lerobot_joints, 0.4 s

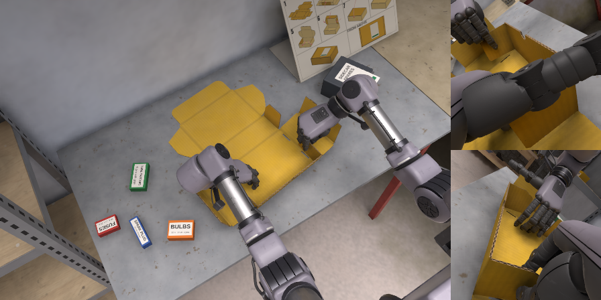R joints 20 -1 87 45 -93 -75, 522 -119 52, 9 18 -98, 12 97 19, 0, tips 12 41 122, 21 51 125, 5 44 63, -12 43 56, -28 40 51. L joints 26 -7 73 31 -97 -81, 518 109 16, -3 0 -100, -2 100 0, 58, tips 123 -11 37, 24 -86 125, 5 -83 124, -14 -81 122, -37 -92 108. Torso joints 519. Base. Camera 115 309 1028, 46 -20 -86, -52 -85 -8
{"right_j1.pos": 19.8, "right_j2.pos": -1.4, "right_j3.pos": 86.7, "right_j4.pos": 45.4, "right_j5.pos": -93.0, "right_j6.pos": -75.1, "right_grip.pos": 0, "right_thumb_x.pos": 12.4, "right_thumb_y.pos": 41.1, "right_thumb_z.pos": 122.5, "right_index_x.pos": 20.7, "right_index_y.pos": 51.0, "right_index_z.pos": 125.5, "right_middle_x.pos": 5.0, "right_middle_y.pos": 44.5, "right_middle_z.pos": 63.1, "right_ring_x.pos": -11.7, "right_ring_y.pos": 42.5, "right_ring_z.pos": 55.9, "right_little_x.pos": -27.8, "right_little_y.pos": 40.3, "right_little_z.pos": 51.0, "left_j1.pos": 25.8, "left_j2.pos": -7.1, "left_j3.pos": 73.2, "left_j4.pos": 31.0, "left_j5.pos": -96.9, "left_j6.pos": -80.9, "left_grip.pos": 61, "left_thumb_x.pos": 123.3, "left_thumb_y.pos": -11.1, "left_thumb_z.pos": 37.4, "left_index_x.pos": 24.0, "left_index_y.pos": -85.6, "left_index_z.pos": 125.3, "left_middle_x.pos": 5.0, "left_middle_y.pos": -83.3, "left_middle_z.pos": 124.2, "left_ring_x.pos": -13.8, "left_ring_y.pos": -81.0, "left_ring_z.pos": 121.7, "left_little_x.pos": -37.4, "left_little_y.pos": -91.5, "left_little_z.pos": 108.2, "t1.pos": 519.4, "forward.pos": 0.0, "left.pos": 0.0, "turn_left.pos": 0.0}

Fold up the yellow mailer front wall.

{"right_j1.pos": 19.0, "right_j2.pos": -1.7, "right_j3.pos": 87.3, "right_j4.pos": 45.1, "right_j5.pos": -93.4, "right_j6.pos": -75.0, "right_grip.pos": 1, "right_thumb_x.pos": 12.4, "right_thumb_y.pos": 40.0, "right_thumb_z.pos": 122.5, "right_index_x.pos": 20.7, "right_index_y.pos": 52.0, "right_index_z.pos": 125.5, "right_middle_x.pos": 5.0, "right_middle_y.pos": 44.5, "right_middle_z.pos": 63.0, "right_ring_x.pos": -11.6, "right_ring_y.pos": 42.6, "right_ring_z.pos": 55.8, "right_little_x.pos": -27.4, "right_little_y.pos": 39.6, "right_little_z.pos": 50.9, "left_j1.pos": 25.1, "left_j2.pos": -7.5, "left_j3.pos": 71.7, "left_j4.pos": 27.3, "left_j5.pos": -96.1, "left_j6.pos": -81.2, "left_grip.pos": 44, "left_thumb_x.pos": 123.8, "left_thumb_y.pos": -11.6, "left_thumb_z.pos": 37.6, "left_index_x.pos": 22.7, "left_index_y.pos": -74.6, "left_index_z.pos": 124.9, "left_middle_x.pos": 5.0, "left_middle_y.pos": -80.5, "left_middle_z.pos": 127.1, "left_ring_x.pos": -14.2, "left_ring_y.pos": -80.8, "left_ring_z.pos": 121.7, "left_little_x.pos": -38.0, "left_little_y.pos": -92.0, "left_little_z.pos": 108.0, "t1.pos": 517.9, "forward.pos": 0.0, "left.pos": 0.0, "turn_left.pos": 0.0}
